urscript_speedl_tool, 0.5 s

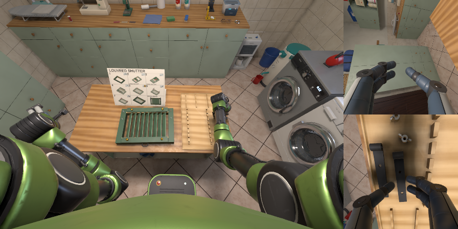R 357 881 481, 0 100 0, -100 0 -6, 24, tips 0 -21 145, 12 20 146, -12 20 146. L -582 509 302, -71 26 66, 16 96 -21, 20, tips 0 19 146, 12 -18 147, -12 -18 147. Base. Camera 931, 0 87 49, 100 0 0

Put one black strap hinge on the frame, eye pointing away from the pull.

speedl(in_tool([-0.001, 0.001, 0.042, 0.00, 0.00, 0.00]), a=5) # right
rq_move(205) # right
set_thumb([0.000, 0.000, 0.000]) # right
set_index([0.000, 0.000, 0.000]) # right
set_middle([0.000, 0.000, 0.000]) # right
speedl(in_tool([0.000, 0.000, 0.000, 0.00, 0.00, 0.00]), a=5) # left
rq_move(215) # left
set_thumb([0.000, 0.000, 0.000]) # left
set_index([0.000, 0.000, 0.000]) # left
set_middle([0.000, 0.000, 0.000]) # left
set_base([0.000, 0.000, 0.000])
